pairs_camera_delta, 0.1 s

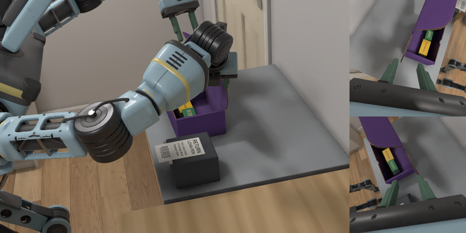R 100 -82 1404, 10 39 92, 100 -3 -9, 44. L 42 -246 1699, 31 95 -4, -92 29 -26, 44. Base. Camera 854, -11 -85 -51

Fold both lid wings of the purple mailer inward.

R: position x=+2 y=-1 z=+2 rotation rx=-2.0 ry=-0.2 rz=-3.2 | L: position x=+0 y=+0 z=+0 | base forward=+0 left=+0 turn_left=+0.0
